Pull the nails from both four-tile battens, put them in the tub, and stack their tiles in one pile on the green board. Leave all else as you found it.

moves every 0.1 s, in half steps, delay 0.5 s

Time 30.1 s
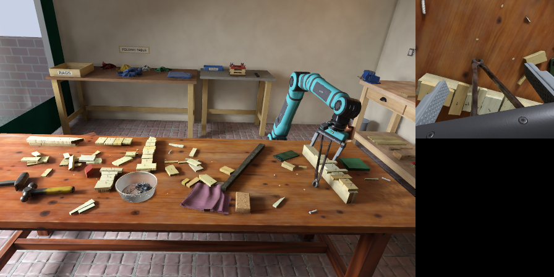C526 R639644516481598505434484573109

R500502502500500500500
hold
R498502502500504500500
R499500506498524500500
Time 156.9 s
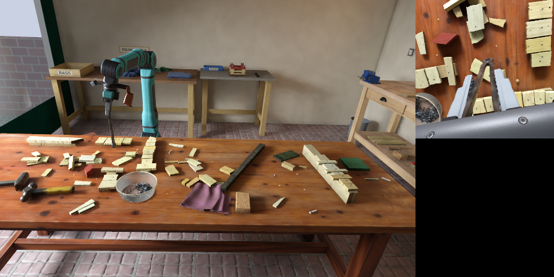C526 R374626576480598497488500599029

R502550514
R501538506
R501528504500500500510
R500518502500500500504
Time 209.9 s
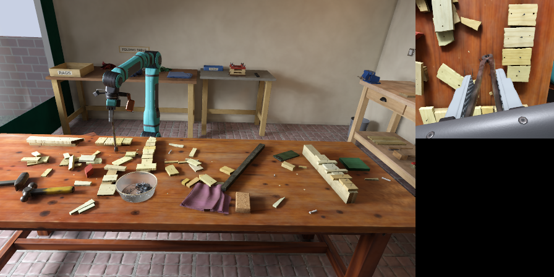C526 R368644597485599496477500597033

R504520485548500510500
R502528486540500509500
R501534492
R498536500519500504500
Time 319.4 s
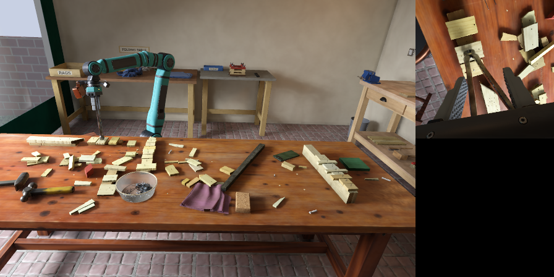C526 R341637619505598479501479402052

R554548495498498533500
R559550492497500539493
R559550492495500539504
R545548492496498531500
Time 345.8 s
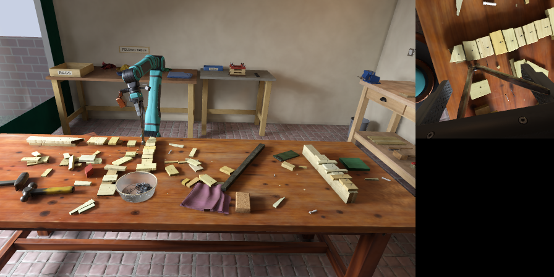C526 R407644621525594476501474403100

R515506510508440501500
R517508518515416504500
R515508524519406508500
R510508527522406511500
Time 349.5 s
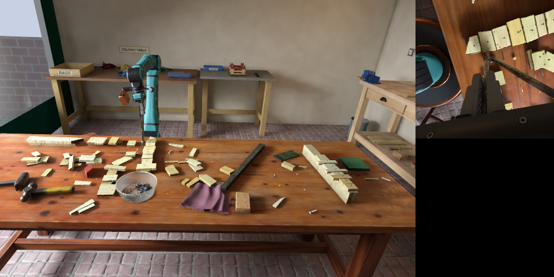C526 R407645627515598490501490401007

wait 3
R496454501
R492412501
R472388502
R450396501498498500500
R419420501
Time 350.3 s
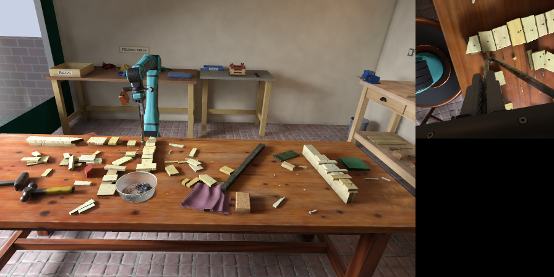C526 R407645627515598490501490400007

R395442500
R377466500
R365482500
R355492501500498502500
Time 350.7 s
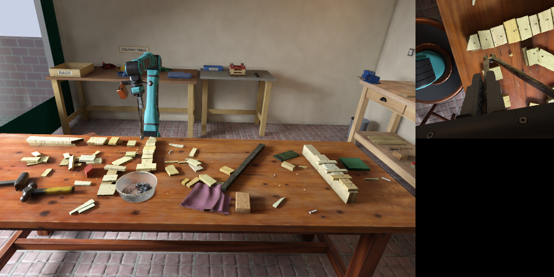C526 R405633627515598490501490400007

R347496502
R343498503
R341498503
R341496503500498500500
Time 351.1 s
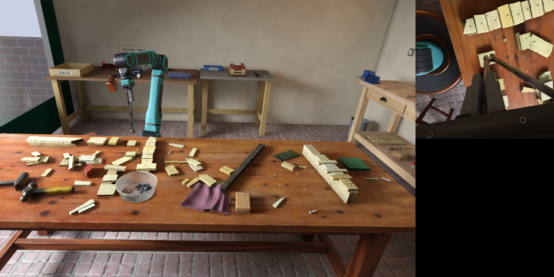C526 R390625627515598490502490401007

R341494503
R347492502
R355490503
R375486503
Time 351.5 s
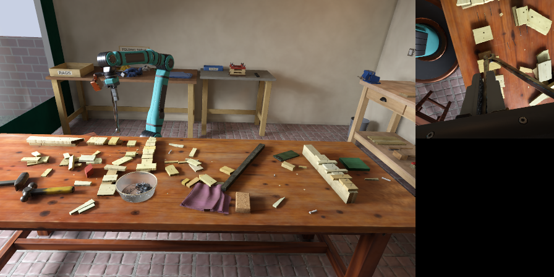C526 R367624627515598490502490401007

R398482504
R424480504
R448484503
R470488502
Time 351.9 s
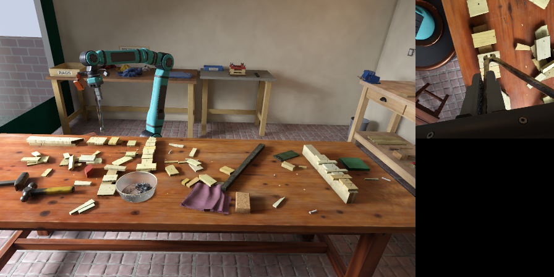C526 R343623627516598491503490401007

hold
hold
hold
hold
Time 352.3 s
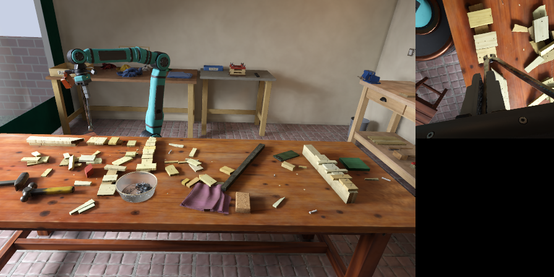C526 R327621627515598491503490401007

hold
hold
R503496504
hold
hold
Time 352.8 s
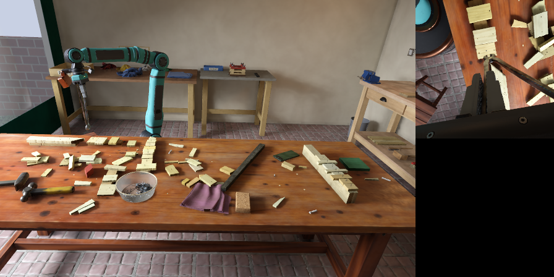C526 R324621627515598491503490401007

R503520504
R503546504498500502500
R504566503
R504570503
R508558503
R510544501
R516528502
R520516501
R523506503
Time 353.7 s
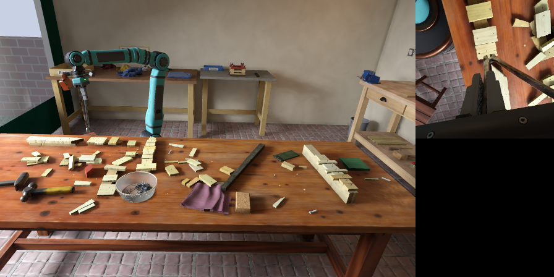C526 R324626627514598491503490401007

R518500502
R512498502
R506500501
R502504502
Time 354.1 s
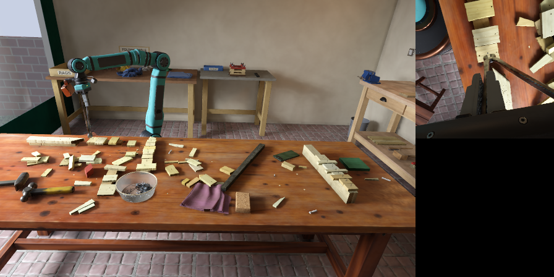C526 R326635627514599491503490401007

R502510502
hold
R503506504500500500517
hold
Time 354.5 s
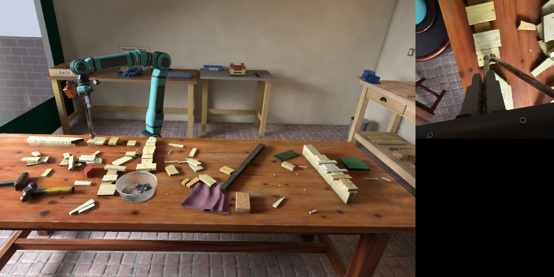C526 R329636627514599491503490401007

R500500502
hold
R500498502
R504490501
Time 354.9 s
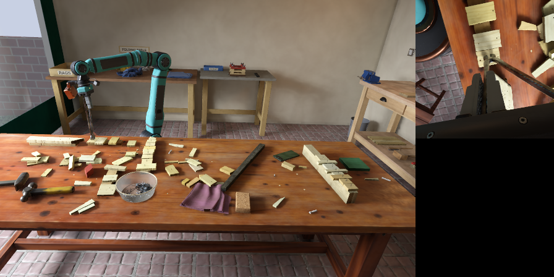C526 R329638627514599491503490401007

R510480503
R521472503
R529472502
R537478503
R536484501502500500500
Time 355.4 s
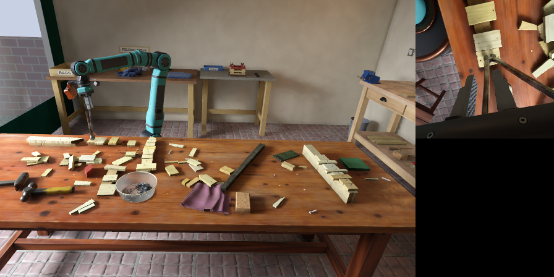C526 R329638627514599491503490401024

R527490490505500505500
R513492480510502513516
R498494470512504517500
R488494469515504518540
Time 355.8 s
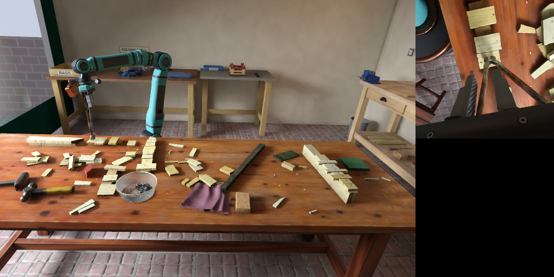C526 R332634627514599491503490401024

R487494476512504515540
R492496487507502509540
R497498496503500504524
hold
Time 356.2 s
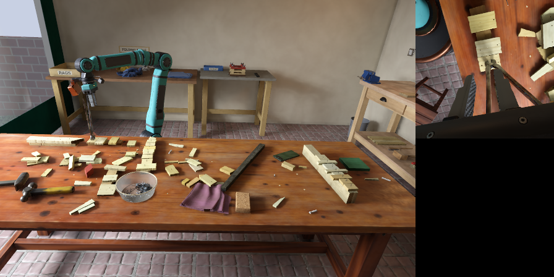C526 R335633625511599494503493400038

R500498502
R498498500
R484502502
R468506502
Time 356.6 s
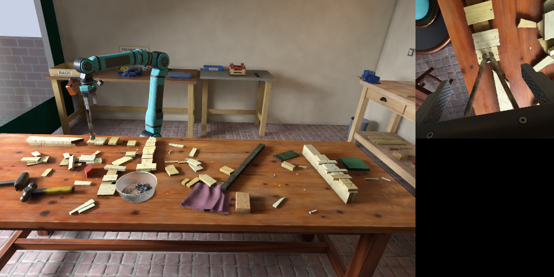C526 R334633621503600500502500400104

R460508501
R462508501
R474506501
R486504502
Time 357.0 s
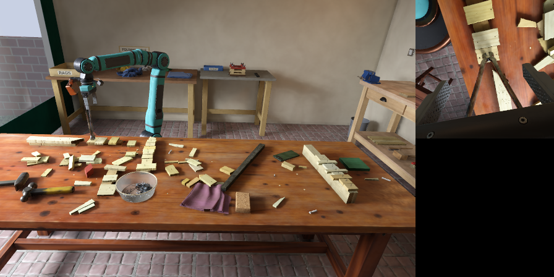C526 R334633621503600500502500400104

hold
R500500502
R502498502500500500460
R502498502500500500460
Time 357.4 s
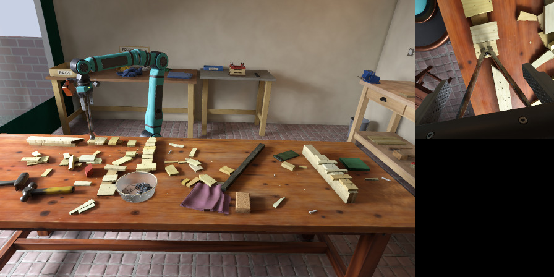C526 R328634621503600500502500400104

R502498502500500500460
R500498502500500500460
R500498502500500500490
R500498502500500500490
R502498502500500500490
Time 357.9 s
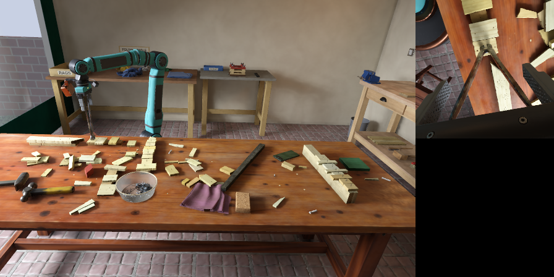C526 R327635621503600500502500400104

R502498502500500500483
hold
hold
R500502502
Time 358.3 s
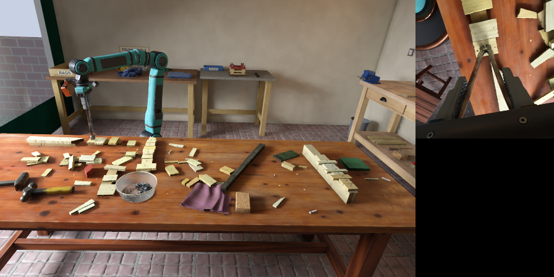C526 R327635621503600500502500400051

R500518502
R500534502
R501534504
hold
R502514502
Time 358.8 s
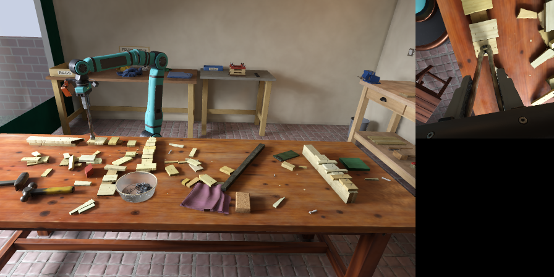C526 R327635621503600500502500400035

hold
hold
R500524502
R500534502500500500465
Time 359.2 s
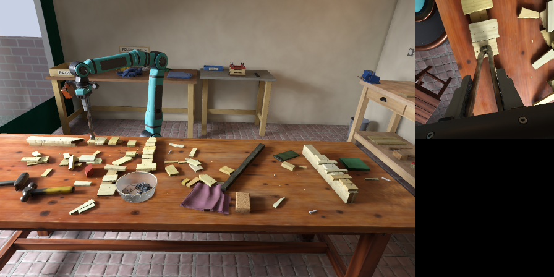C526 R327638621503600500502500400035

R506534501499500504500
R514536500499500510500
R536538501501500524500
R559540500501502538500
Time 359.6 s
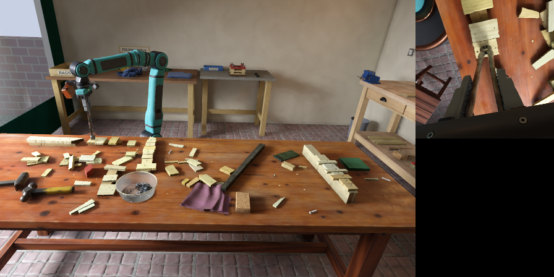C526 R327638621503600500502500400035

R575544500501502550500
R579548501501500552500
R559546502501500538500
R530540500
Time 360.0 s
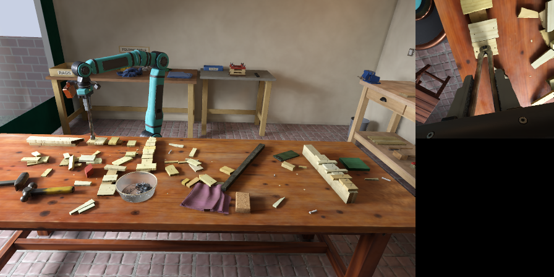C526 R328638622500600499502499400030

R484526498503500494500
R443512498503500475500
R413508498503500461500
R399508498502500453500
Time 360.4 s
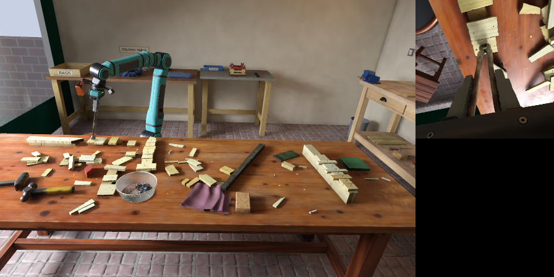C526 R340639622473596498502499400030

R415512499503500459500
R443514500502500471510
R472516502502500484505
R488516502501500490500
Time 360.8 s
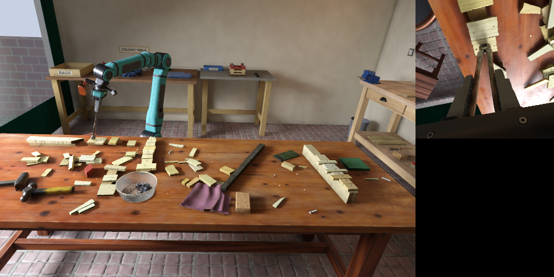C526 R338638622479598498502499400030

R496514503
R498516500499500496500
R500522502
R500530500500500500465
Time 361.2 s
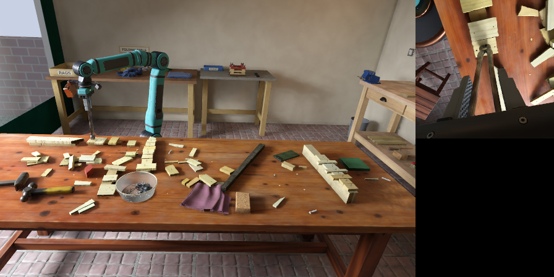C526 R328637621499600499502499400038

R506530501500500502500
R514532502501500508500
R536532501501502522500
R559534502501502536500
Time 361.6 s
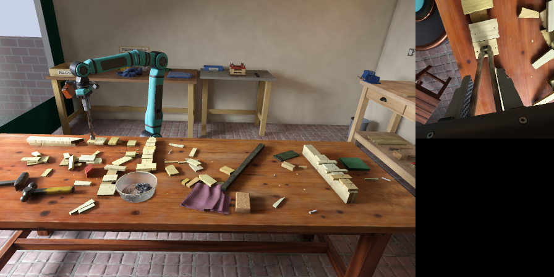C526 R327638621503600500502499400034

R577540502500500548500
R581544501501500552500
R563542502501500538500
hold
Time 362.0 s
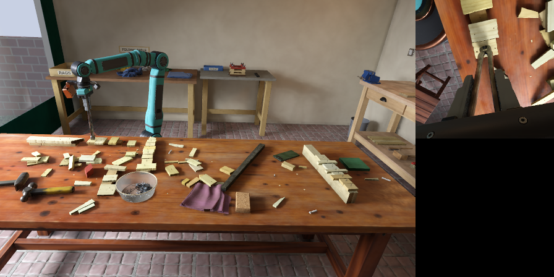C526 R329638621499600499502499400029

R488524500501500496500
R447510499503500477500
R417506497503500461500
R399506498504500453500
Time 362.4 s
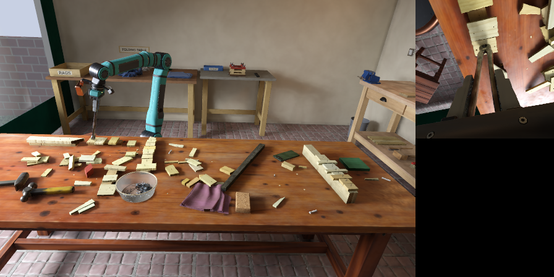C526 R341639622471596498502499400029

R413510500503500459500
R439514500502500469510
R468516502502500482505
R486516502500500488500
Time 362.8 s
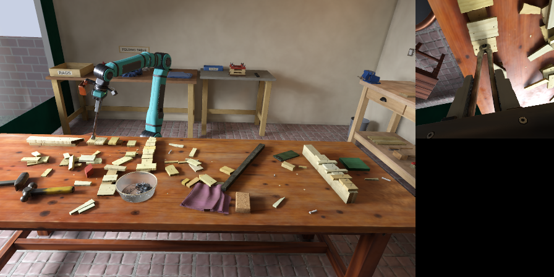C526 R340639622475597498502498400029

hold
R498516500
R500520500
R502526502500500500465
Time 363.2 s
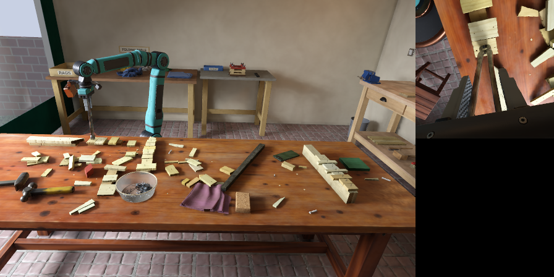C526 R327638621501600499502499400034

R506528501500500502500
R512528502501500506500
R533528502500500518500
R555530503500500532500
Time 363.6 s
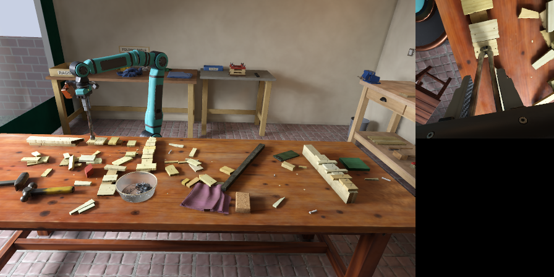C526 R327638621504600500502499400034

R573534502500502544500
R581540503501500550500
R565538501501500538500
R536532501
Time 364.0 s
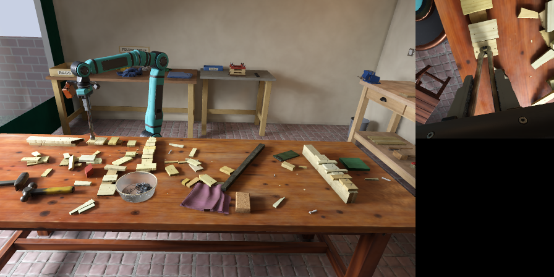C526 R328638621500600499502499400029

R490520499501500496500
R449508499503500477500
R419504499503500463500
R405506499504500455500
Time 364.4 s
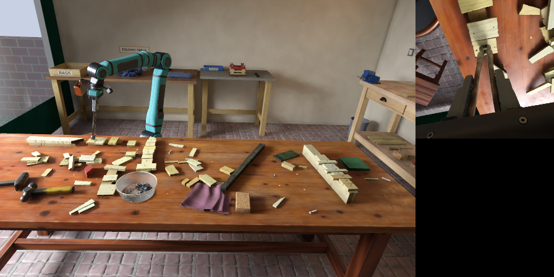C526 R339639622476597498501499400029

R417508499503500461500
R443512500502500471500
R470514502502500486500
R488516502
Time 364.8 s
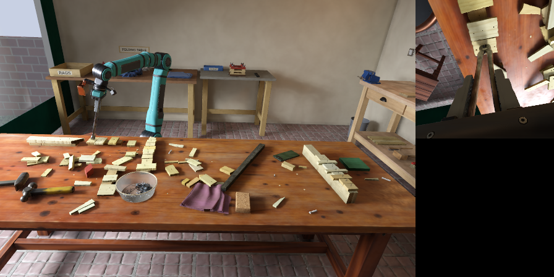C526 R337639622480598498502499400029

hold
hold
R498516502
hold
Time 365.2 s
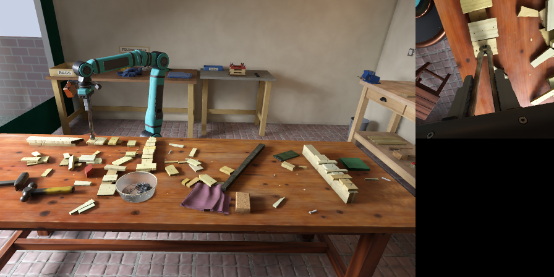C526 R328637621500600499502499400029

hold
R482516502502502498500
R464518503501502492500
R452518502502500486500
R450520501502500484510
R460520501502500488506
R478518501501500492500
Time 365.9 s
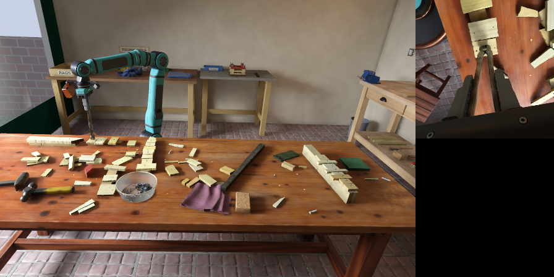C526 R327637621501600499502499400029

R515514504500500502500
R549512503500500516500
R555516503499500520500
R543522502500500516465
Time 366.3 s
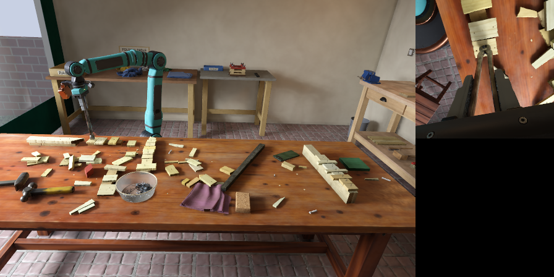C526 R321638621512599499502499400037

R524524501500500512500
R519524504501500510500
R534526501503500520500
R555528503502500532500
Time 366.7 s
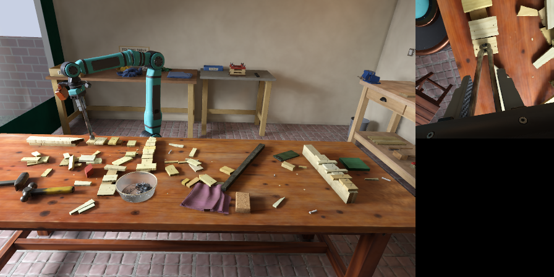C526 R322638621510599500502500400035

R573532502502500544500
R579536503500500548500
R563534504501500538500
hold
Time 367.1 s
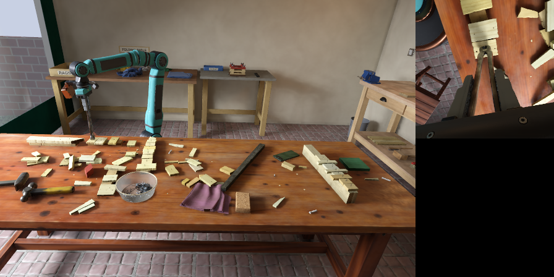C526 R327638621503600499502499400029

R492518501501500496500
R451508498503500477500
R421504499503500463500
R405504499502500457500
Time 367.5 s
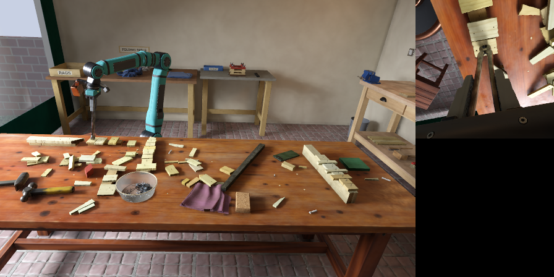C526 R337639622482598499502499400029

R419508499503500461500
R443512500502500471500
R458516502502500482500
R456518502500502486500
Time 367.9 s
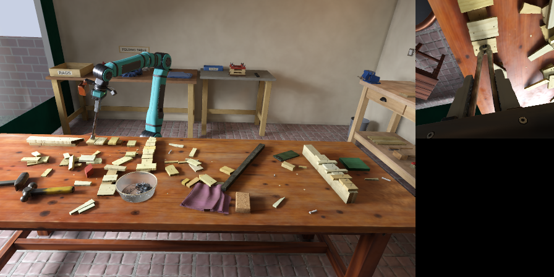C526 R339639622475597498502498400029

R452520502500500484500
R452520500502500484510
R462520501502500486506
R478520501503500490500
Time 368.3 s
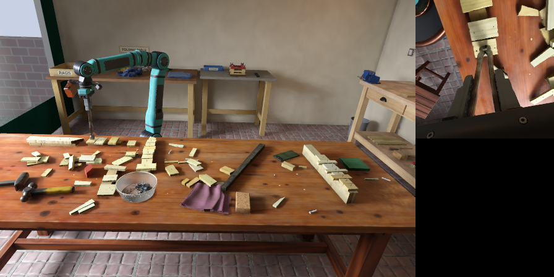C526 R328637621499600499502499400029

R514514502500500502500
R549512502500500516500
R557516502499500522500
R545520504498500516465
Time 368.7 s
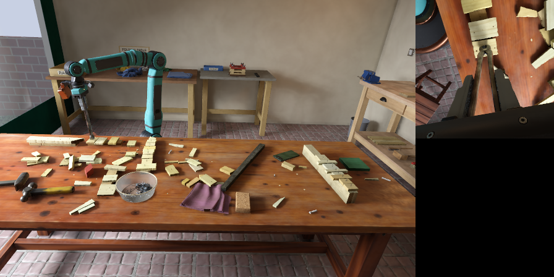C526 R322638621511599499502499400030

R527522502500500512500
R519522504501500510500
R534524501502500518500
R555526503500502532500
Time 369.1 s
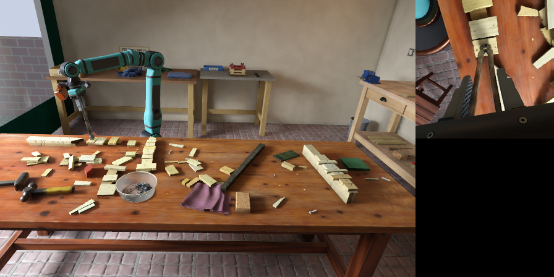C526 R321638621512599500502500400035

R573530502500500544500
R579534503500500548500
R563532502501500536500
hold
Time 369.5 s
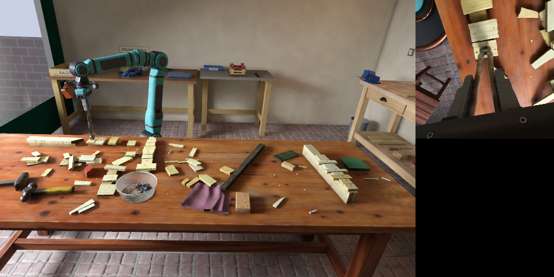C526 R327638621503600499502499400029

R492516501501500496500
R452506500501500480500
R421502501503500463500
R405502499502500457500
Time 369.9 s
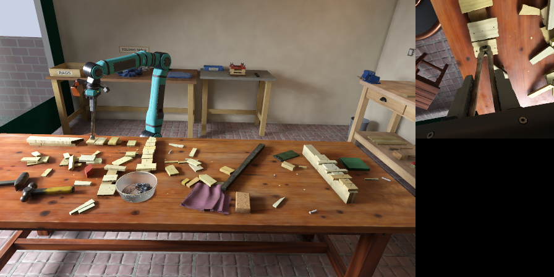C526 R338639622478597499502499400029

R419508499503500461500
R445512499502500471510
R474516501501500480505
R492516503502500482500
